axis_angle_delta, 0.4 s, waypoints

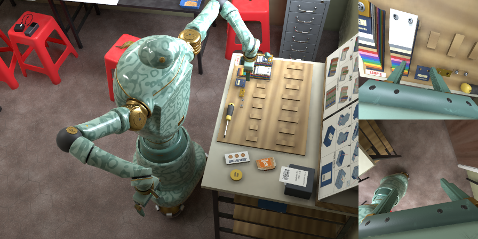R 317 -474 228, 0 0 -100, 0 -100 0, 110. L 322 421 68, 0 0 -100, 29 -96 0, 62. Base. Camera 871 -901 1701, -36 45 -82, 85 51 -9

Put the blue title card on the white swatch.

right position: 0.0 0.0 0.0
left position: -3.0 -3.7 -1.8; rotation: -0.08 0.99 -0.09 0.4; gripper: 5.6
base: 0.0 0.0 0.0
